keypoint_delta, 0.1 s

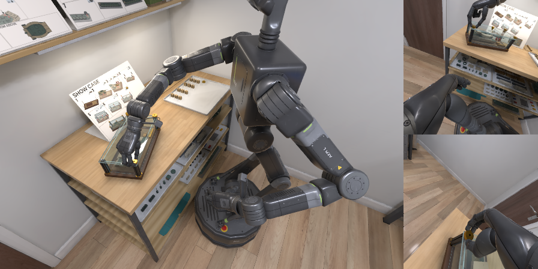R -281 677 532, -4 100 -4, -38 -5 -92, 17, tips 10 33 123, 24 63 125, 7 66 125, -10 42 57, -20 38 54. L 90 750 438, 14 66 74, 98 -21 1, 96, tips 15 12 123, 21 -106 124, 4 -106 125, -13 -107 122, -28 -104 102. Base. Camera 804, 0 70 71, 100 -1 0

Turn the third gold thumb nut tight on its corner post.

R500500501495499486505500513t508530487i497484494m499483492r500500499l501500500 L500500500 B500500500
